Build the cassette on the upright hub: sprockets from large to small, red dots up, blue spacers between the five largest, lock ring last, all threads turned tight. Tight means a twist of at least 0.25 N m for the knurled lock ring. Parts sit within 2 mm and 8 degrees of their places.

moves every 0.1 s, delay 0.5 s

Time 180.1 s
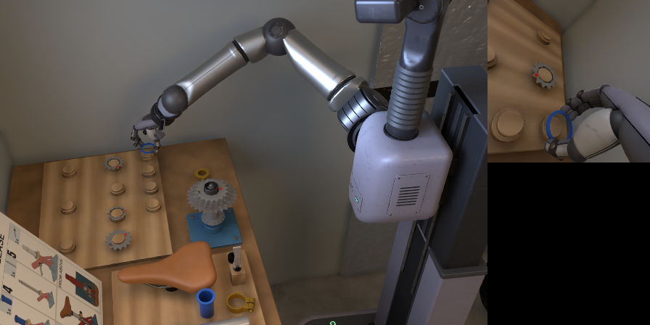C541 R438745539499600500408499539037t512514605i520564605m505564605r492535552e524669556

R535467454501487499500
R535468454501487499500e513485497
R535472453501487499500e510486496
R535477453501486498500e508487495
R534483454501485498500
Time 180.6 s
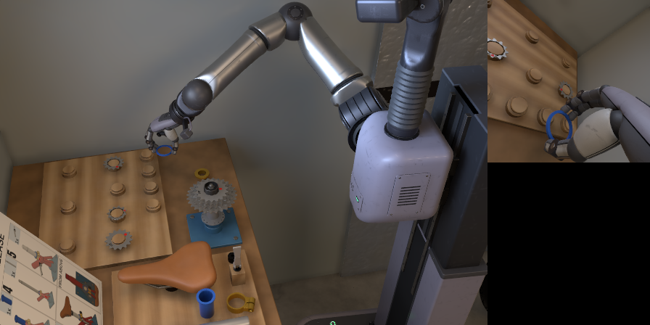C541 R451732523500600501403499524037t512514605i520564605m505564605r492535552e531663558

R533489456501485499500
R532493457500485499500
R531497459500485499500
R528501463500487499500
R523505469500489499500e494495490
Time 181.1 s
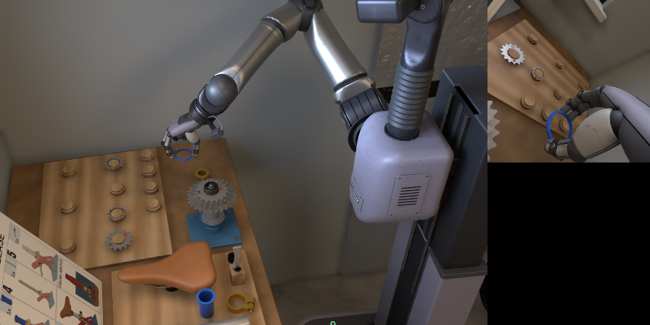C541 R466721503501600503400501504037t512514605i520564605m505564605r492535552e536656557

R516509478500492499500
R509511487
R504513494
R502513497500499500500
R501509498
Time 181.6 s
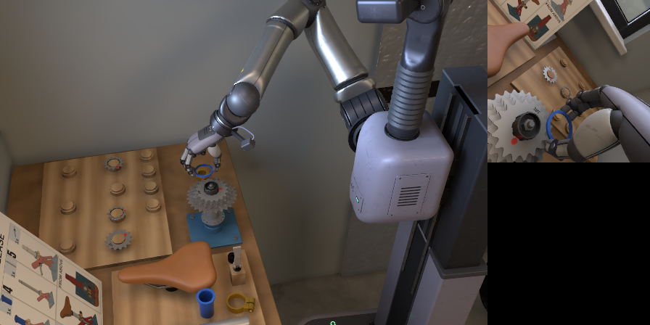C541 R479719487501600504401502483037t512514605i520564605m505564605r492535552e537651552

hold
hold
hold
R500500499
hold
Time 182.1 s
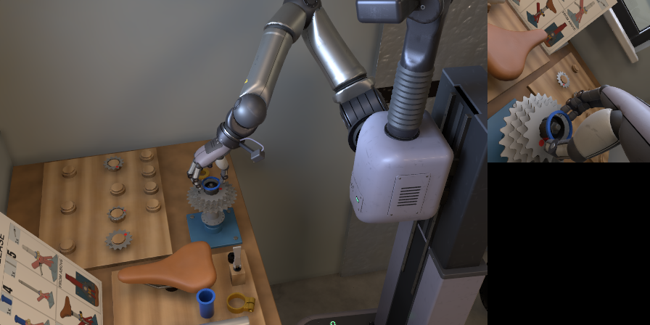C541 R482724482502600504403502478037t512514605i520564605m505564605r492535552e534650550

R500502499
R500503499
hold
hold
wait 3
R501500499
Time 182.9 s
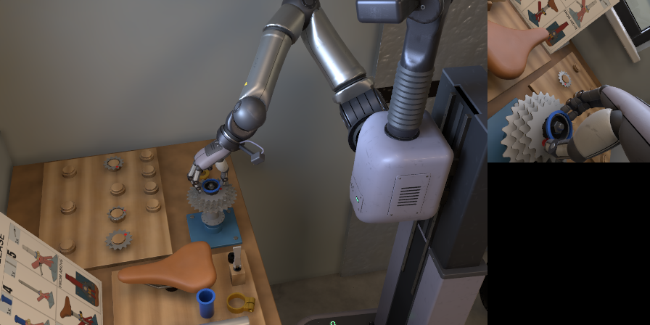C541 R482725482501600504403502477037t512514605i520564605m505564605r492535552e533651549

hold
hold
R500500499
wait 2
R500500499
R500501499
R500502499
R500502499
R501502499t500503499i500499500m500499500
R501502499t500501500
Rt500499500i500501500m500501500
Rt500498500i500502500m500502500
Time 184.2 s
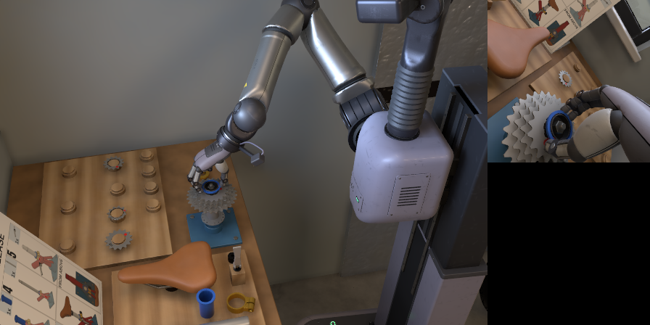C541 R482726482502600504403502477037t512514605i520564605m505564605r492535552e533651549

Rt500497500i500504500m500504500
hold
Ri500504500m500502500
hold
R500499499i500503500
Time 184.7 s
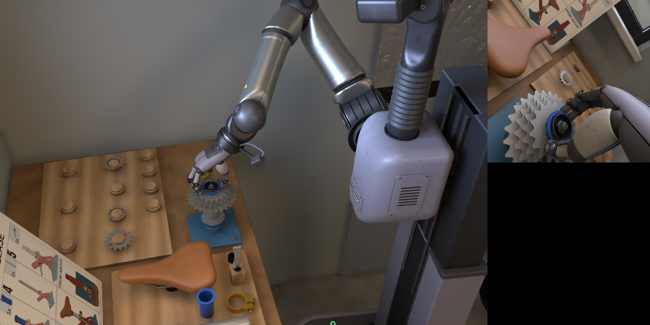C541 R482727482501600504403502477039t512513605i520564605m505564605r492535552e533651549

R500492499
R500483499
R500474498t500499500i500500501r500500501
R501470498499500500500i500499500r500499502
R501477498t501500500i500499500r500499503
hold
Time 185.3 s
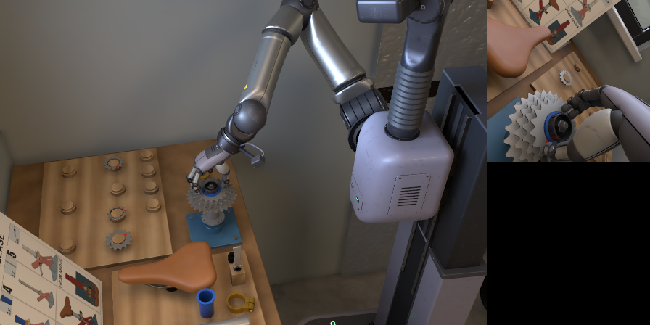C541 R482727482501600504403502477045t512510605i520568605m505568605r492535552e533651549

Rr500500502
R500499499t500501500
hold
hold
hold
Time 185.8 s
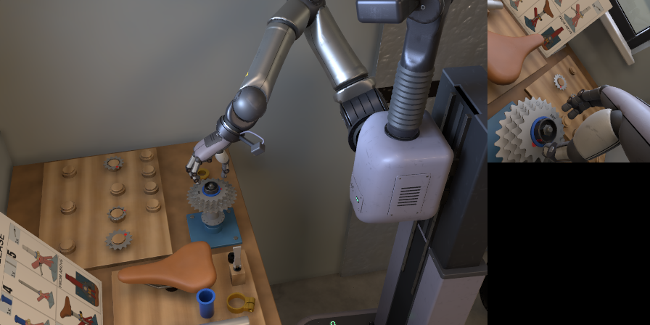C541 R482718482501600503403502477046t512510605i520568605m505568605r492534553e537649550

hold
R500500499
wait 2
R490501497499493502500t500492500i500508500m500509500e495509506
R480501495497485504500t500488500i500512500m500512500
R472502494495479505500
R469502494494478505500
R469502494494478505500
R469502493494478506500
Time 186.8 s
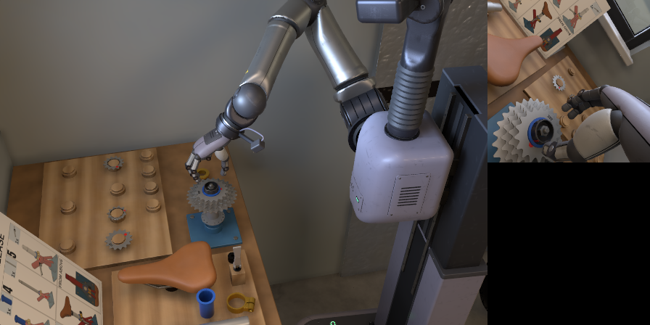C541 R482717482502600503403502477045t513510605i520568605m505568605r492534555e537649551

R470502493494477506500
R470502494494477506500
R469502494494477506500
R469503494494477506500
R468504493494477506500
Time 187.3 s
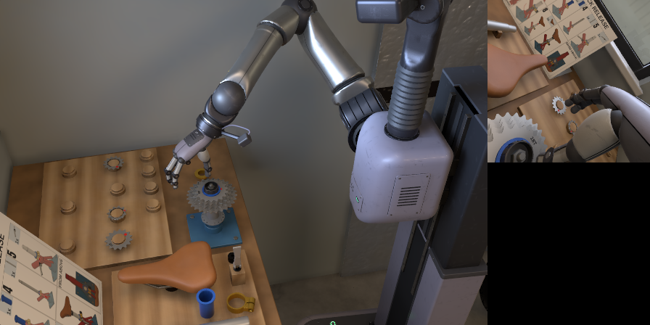C541 R470718480495600495414494450069t513498605i520580605m505580605r492534555e533656554

R467506493494477506500
R464509493495477506500
R462514492496477506500
R459522490497478505500
R459530490499481503500
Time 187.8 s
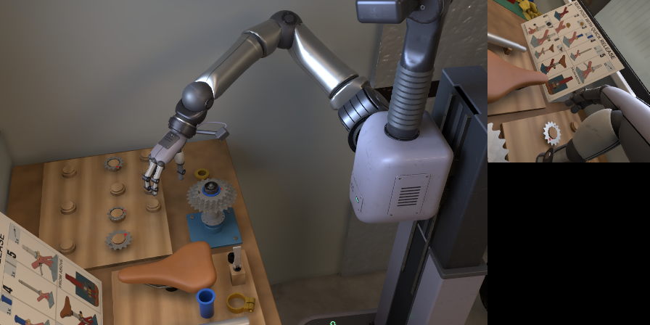C541 R456719476491598483438481424069t513498605i520580605m505580605r492534555e523670555

R464535491502487501500
R471537492504493500500
R476540493507497499500
R478542494511500498500
R483541494515500496500
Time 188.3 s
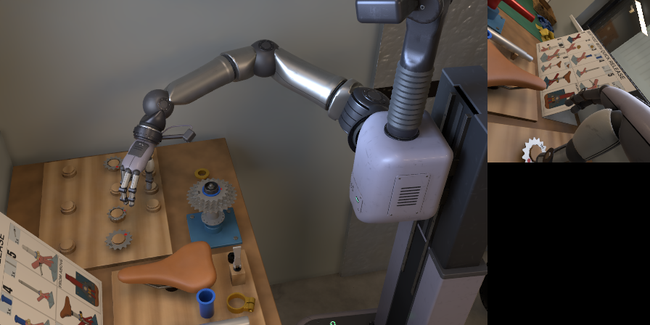C541 R441725473491597475464474411069t513498605i520580605m505580605r492534555e513682549

R489535495517501496500
R495527497514500497500
R499519499
R501511500504500499500
hold
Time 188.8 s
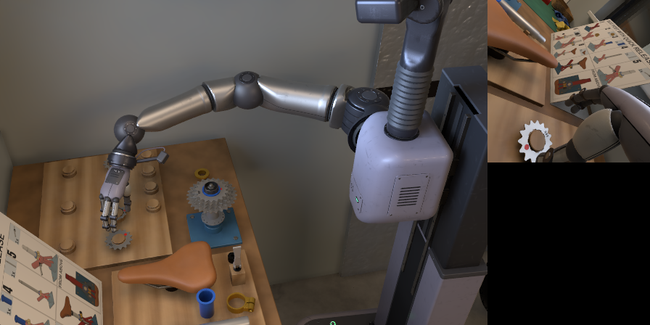C541 R429742470495598483472483406069t513498605i520580605m505580605r492534555e503693530

hold
hold
hold
R501499499
hold
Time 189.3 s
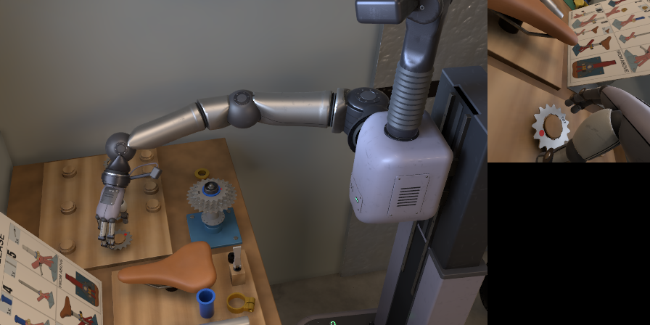C541 R427752470499600498471498404069t513498605i520580605m505580605r492534555e501697517

hold
R501498499
hold
hold
R502502497
R502506496
R502510496
R501510497500501501500
R501507499
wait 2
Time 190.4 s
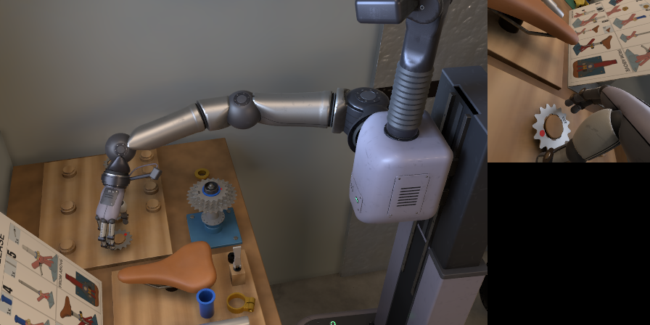C541 R427752469500600498471498404069t513498605i520580605m505580605r492534555e501697516

Rt500503500i500495500m500496500
Rt500504500i500494500m500495500
Ri500494500m500495500
Rt500503500i500496500m500496500
Rt500503500
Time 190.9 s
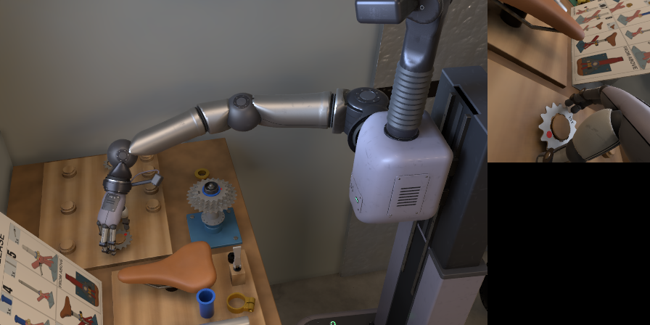C541 R427756469499600498470498404069t513498605i520580605m505580605r492534555e501699516

Rt500502500m500499500
R501498499t500504500i500498500m500499500r500500498
R501495499i500497500m500498500
R501492499r500500497
R501489499t500504500i499496500m500497500
R501487499r500500498
R501487499r500501498
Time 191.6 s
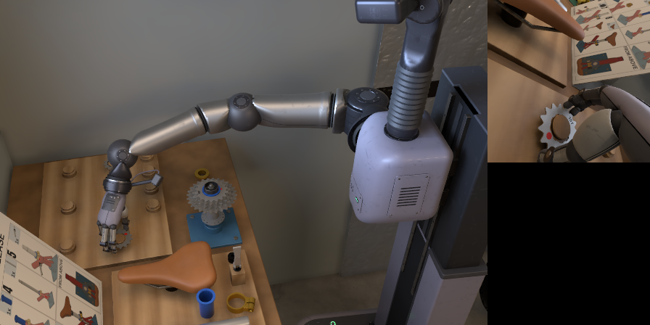C541 R427756469499600498470498404060t513502605i520574605m505574605r492534555e501699516

R501487499
R502490499
hold
hold
R501499500
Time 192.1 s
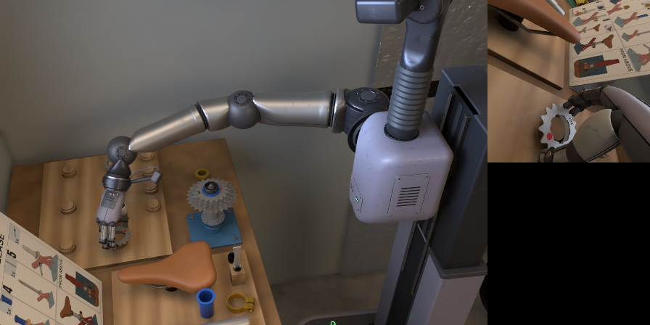C541 R427753469499600498470498404059t513502604i520573605m505573605r492534552e501697517

hold
hold
R511486502500504500500e504489525
R522473504500508500500
R532460507500512501500
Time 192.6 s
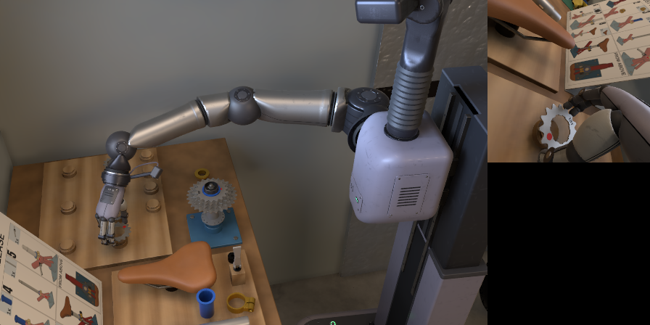C541 R427750469499600498470498404059t513502604i520573605m505573605r492535551e501695518

R538455508500514501500
R541454508500516500500
R542454507500516500500
R544457508500516500500
R547461509500516500500e535461529
R548469509500515500500
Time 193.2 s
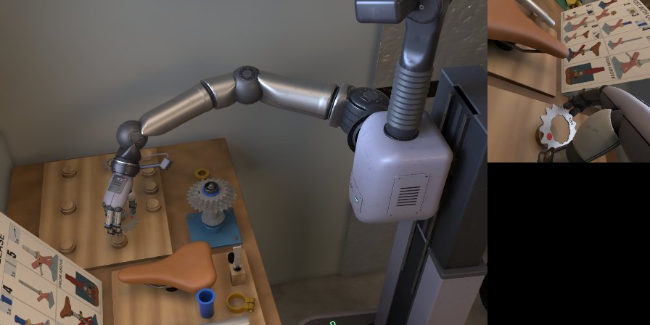C541 R435739471498600499459498409059t513502604i520573605m505573605r492535551e505684533

R548477509500514500500
R548485509500513499500
R548492509500513499500
R549496509500513500500e533484519
R547499509500512500500
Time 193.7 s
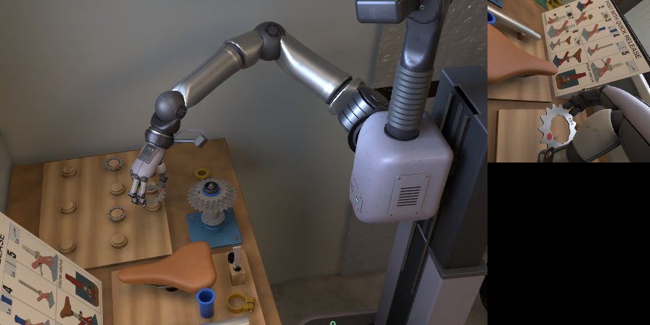C541 R451723475497600499441497419059t513502604i520573605m505573605r492535551e516669545

R541502508500510500500
R532506506500508499500
R521509503
R511511501500503500500t500505501i501498501
R505512500
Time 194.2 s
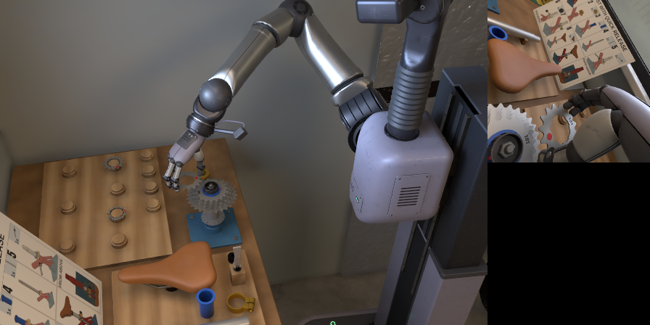C541 R471718480496600500427497432059t513502604i520573605m505573605r492535551e531658554

R502512499
R501509499
R501505499501500499500
hold
hold
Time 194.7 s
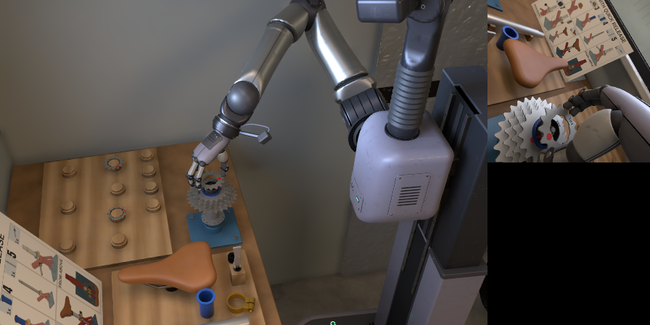C541 R482722482496600499421496439059t513502605i520573606m505573605r492535551e538656559

R500499499
hold
R499499499498500499500
R499500499495501498500
R498501500494501497500
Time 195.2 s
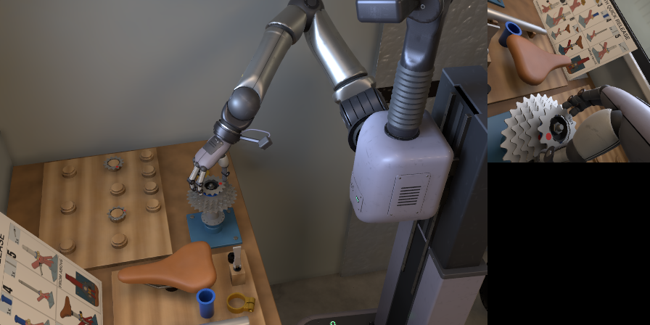C541 R482724482497600500421497439059t513502605i521573606m505573605r492535551e537656558

R499501500
R500501499
R500501498
Ri499497500
hold
R501500499
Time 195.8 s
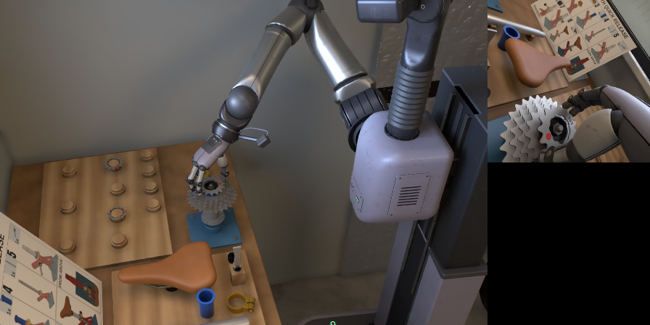C541 R482724482499600495420496440059t513502605i521573606m505573605r492535551e537658559

hold
hold
R501500500
R500500500
hold
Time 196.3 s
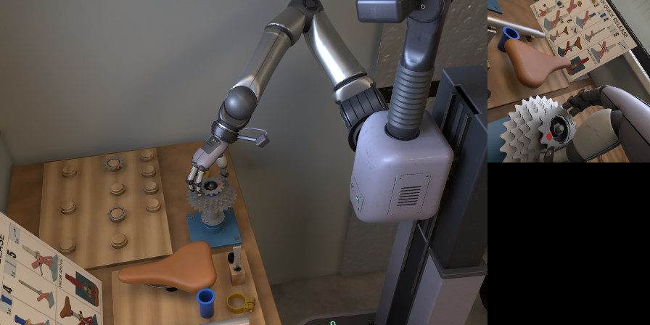C541 R482725482500600495420496440059t513502605i520573606m505573605r492535551e537658560

R499500499
R500500499
R500501499
R500502499
R500502499
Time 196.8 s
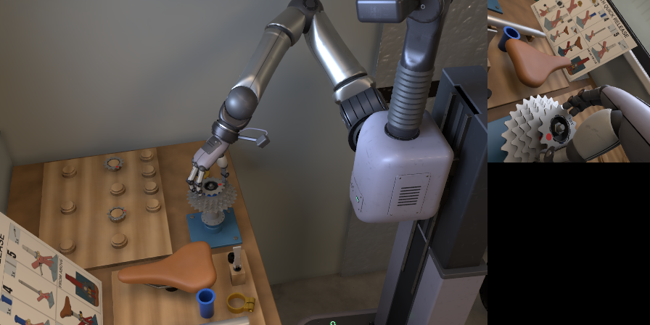C541 R482725482500600495420496440059t513502605i520573606m505573605r492535551e537658560

R500502499
R500502499t500503500i500499500m500499500
Rt499500500i500499500m500499500
Rt500498500i500502500m500502500
Rt500497500i500503500m500503500
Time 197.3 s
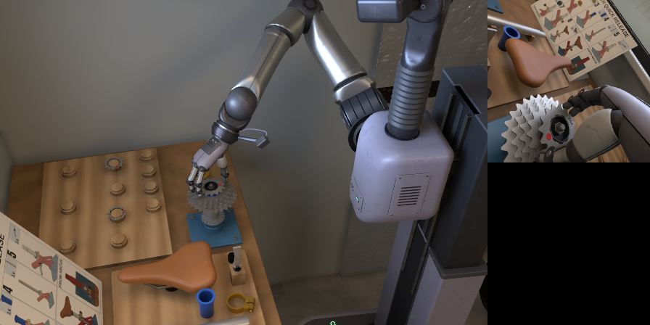C541 R482726482500600495420496440059t513502605i520573606m505573605r492535551e537659560

Rt500497500i500504500m500504500
Ri500505500m500506500r500500501
Rt500501500i500505500m500506500r500499503
Rt500501500r500499504
R501495499
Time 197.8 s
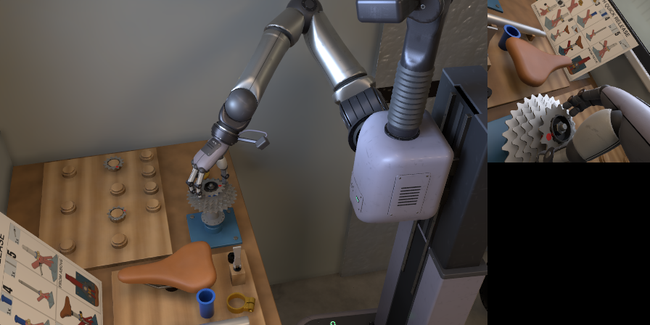C541 R482726482500600495420496440062t513499605i520574606m505574605r492535551e536659560

R501487499t500499500
R501478499r500500501
R501472499
R501474499
hold
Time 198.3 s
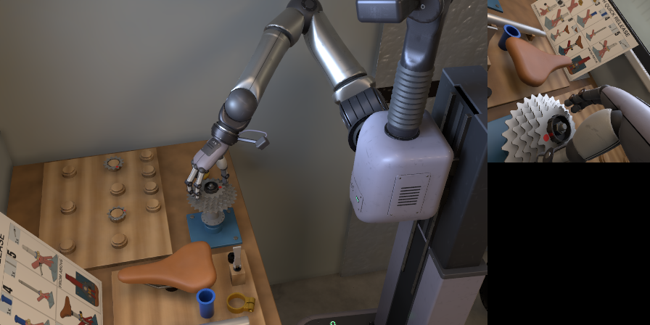C541 R482726482500600495420496440069t513499605i520580606m505581605r492534554e536659560

hold
R500498499
hold
hold
hold
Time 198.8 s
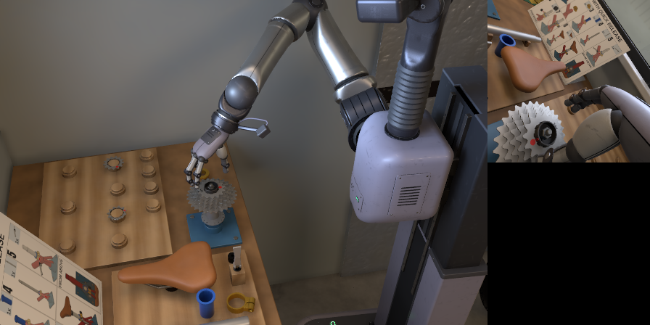C541 R482717482499600495420496440071t513497605i520580606m505581605r492534555e539657560

hold
R500500499
R499501499
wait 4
R493500505500507502500t500504500i500497500m500495500e502500501
R486500511500515504500e502498499
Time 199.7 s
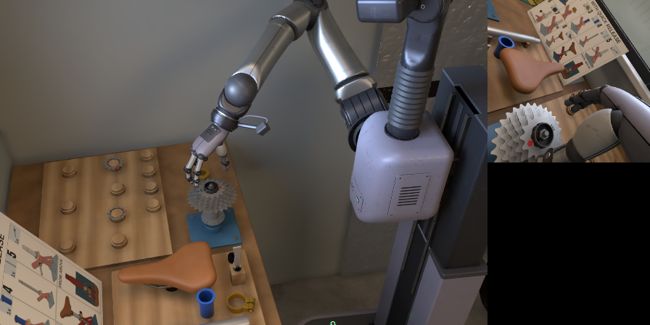C541 R482717482500600495420496440071t513497605i520580606m505581605r492534555e540657560

R480501516500521506500e501499500
R478501517501522507500i499501500m500499500e497502500
R478501518501523507500t500503500i499499500m500498500r500500499e496501499
R478501518501523507500t499500500i500501500m500499500r500500501
R478501517500523507500t500503500i500499500m500498500r500500499
R478502517501523507500t500499500m500501500r500500501
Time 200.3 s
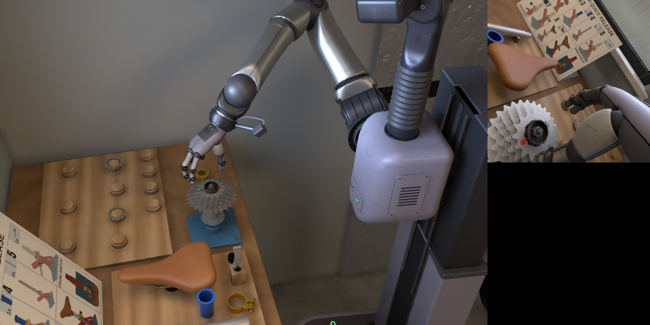C541 R478717485496600495413494451063t513501605i520577606m505577605r492534555e540657560

R477502517501523507500t500502500i500500499m500499500r500500499
R477502517501523507500t500499500i500499500m500501500r500500501
R477502518500522506500
R476503519500522506500i500499500
R473505521501523506500
